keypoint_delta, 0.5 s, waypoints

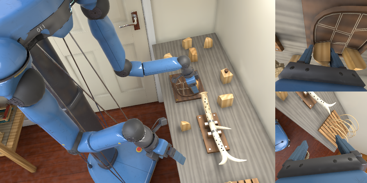R -13 847 347, 50 86 -10, 73 -49 -47, 94. L 162 1080 864, 29 96 -2, -3 3 100, 54. Base. Camera 1130, -13 77 62, 99 17 0

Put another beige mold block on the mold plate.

R500500500 L496485500500500506500500494 B500500500
